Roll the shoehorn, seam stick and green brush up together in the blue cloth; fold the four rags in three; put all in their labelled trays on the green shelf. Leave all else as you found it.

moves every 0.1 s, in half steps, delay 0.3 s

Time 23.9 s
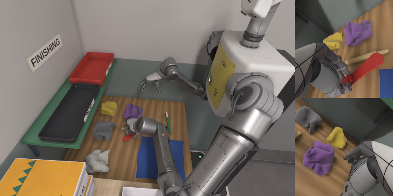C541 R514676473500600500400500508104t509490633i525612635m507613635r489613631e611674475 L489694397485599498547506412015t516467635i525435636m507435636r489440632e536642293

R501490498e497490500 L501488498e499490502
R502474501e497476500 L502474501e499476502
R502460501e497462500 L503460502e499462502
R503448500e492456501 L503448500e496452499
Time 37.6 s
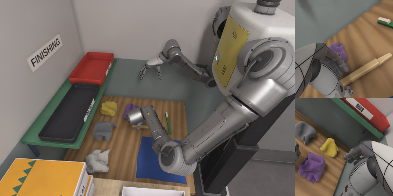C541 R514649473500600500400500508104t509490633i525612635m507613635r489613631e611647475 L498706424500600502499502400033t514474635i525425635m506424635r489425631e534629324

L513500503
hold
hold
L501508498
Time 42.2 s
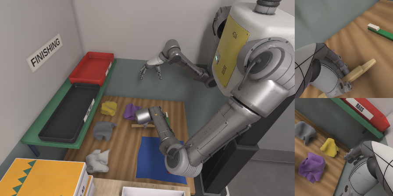C541 R514649473500600500400500508104t509490633i525612635m507613635r489613631e611647475 L507707426500600502497502400014t516465634i525434635m506435635r489436631e540632325

L515470471500472500500t499489497
L518472464500472500500t499489497
L519474459500474500500t499489497
L522478456499474502500t499489497
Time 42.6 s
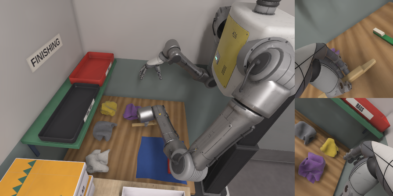C541 R514649473500600500400500508104t509490633i525612635m507613635r489613631e611647475 L508702425500600502506502400014t516465634i525434635m506435635r489436631e545635321

L522480456499474502500t499489497r500501500
L521486458499472502500t499489497
L522492459500472500500t499489497
L523496462500474500500t499490497r500502499
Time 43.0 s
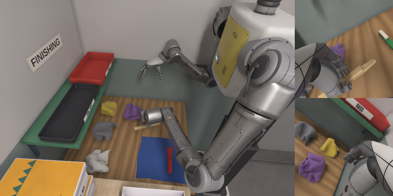C541 R514649473500600500400500508104t509490633i525612635m507613635r489613631e611647475 L512696416500600502528502404014t516465634i525434635m506435635r489436631e558638314

L520498465499474502500t499490497
L520500465499472502500t499489497
L520502465498472499500t499489497
L523502465498472499500t499489497r500501500
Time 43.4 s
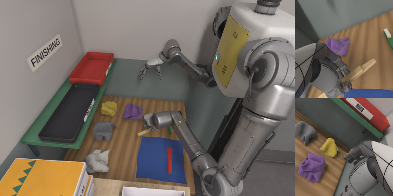C541 R514649473500600500400500508104t509490633i525612635m507613635r489613631e611647475 L516694407499600502547502412014t516464634i525434635m506435635r489436631e573641310

L522502466499472502500t499489497
L523502465499472502500t498489497
L523504465499472502500t498490497r500502499
L523506465499472502500t498490497
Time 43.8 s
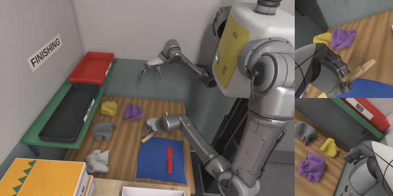C541 R514649473500600500400500508104t509490633i525612635m507613635r489613631e611647475 L520694400500600502564501423014t516465634i525434635m506435635r489436631e588642310

L524506466500470500500t498489497
L524506466500472500500t498489497
L524510466499472502500t498489497r500501500
L523512465499472502500t498489497
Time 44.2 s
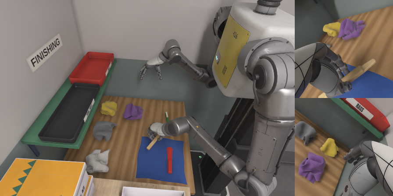C541 R514649473500600500400500508104t509490633i525612635m507613635r489613631e611647475 L524695392499600501578502438014t516465634i525434635m506435635r489436631e604642312

L526514464499472502500t498489497
L527516463500472500500t498489497r500502499
L527518463498472499500t498490497
L526522464497472500500t498489497
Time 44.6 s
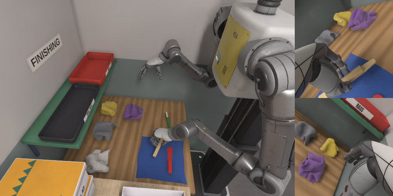C541 R514649473500600500400500508104t509490633i525612635m507613635r489613631e610647475 L529697385499600501589502455014t516465634i525434635m506435635r489436631e618641317

L524522466499472502500t498489497
L517514478499482502500t498489497r500501500
Lt498489497
Lt498489497
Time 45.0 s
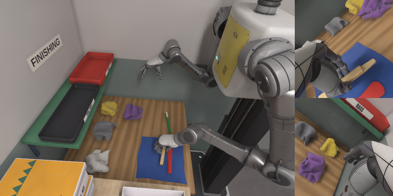C541 R514649473500600500400500508104t509490633i525612635m507613635r489613631e610647475 L534701377499600501597501474014t516465634i525434635m506435635r488436631e631638324

L500500500500500500500t498489497r500502499
L500502500t497489497
L500514497t497489497
L501524496500498500500t497489497
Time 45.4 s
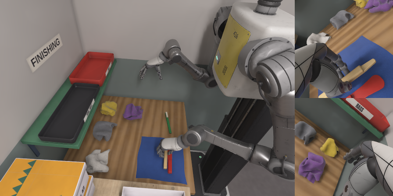C541 R515649473500600500400500508104t509490633i525612635m507613635r489613631e610647475 L536702374498600500598502482014t516465634i525434635m506435635r488436631e636636327

L502526497500496500500t497489497i499505499r500501500e494502498
L502522497t497489496m500503498e490502490
L502518497t497489496e490502484
L501514498t497490496r500502499e491502485
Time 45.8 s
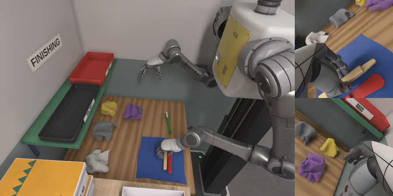C541 R514649473500600500400500508104t509490633i525612635m507613635r489613631e610647475 L536705374498600500598502482014t516465634i525434635m506435635r488436631e635636328

L500508500t497490497e492502491
L500504500t497490497e497502498
Lt497490497r500501500
Lt497490497
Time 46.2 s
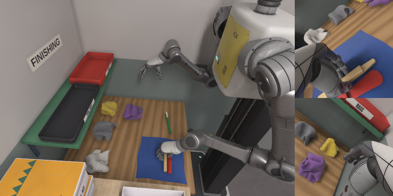C541 R514649473500600500400500508104t509490633i525612635m507613635r489613631e611647475 L536710373498600500599502484014t516464634i525434635m506435635r488436631e633637325

Lt497490497
Lt497490497
Lt496490497
Lt496490497
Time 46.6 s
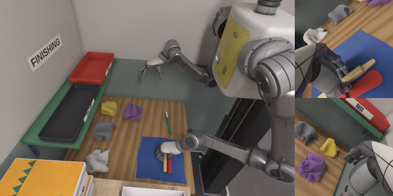C541 R514649473500600500400500508104t509490633i525612635m507613635r489613631e610647475 L536710373498600500599502484014t516465634i525434635m506435635r488436631e633637325

Lt497492498i500504499m500502500
Lt499497500i500501500m500501500r500501500
Lt500501500i500499500m500500499r500499500
Lm500499500
Li500499500m500499500r500499500
Lt500501500i500499500m500498500r500498500
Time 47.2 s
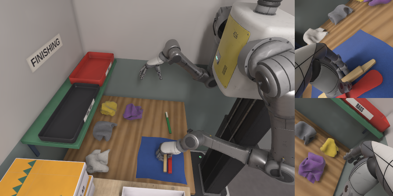C541 R514649473500600500400500508104t509490633i525612635m507613635r489613631e610647475 L536710373498600500599502484015t516465634i525434636m506435635r488436631e633637325

Lt500503500i500497500m500497500r500497500
Li500497500m500497500r500496500
Li500497500m500497500r500495500
Lt500501500r500496500
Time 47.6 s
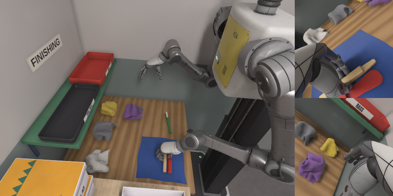C541 R514649473500600500400500508104t509490633i525612635m507613635r489613631e610647475 L536710373498600500599502484018t516467634i525432636m506433635r488434631e633637325

Lt500501500
Lm500499501
hold
L501492498
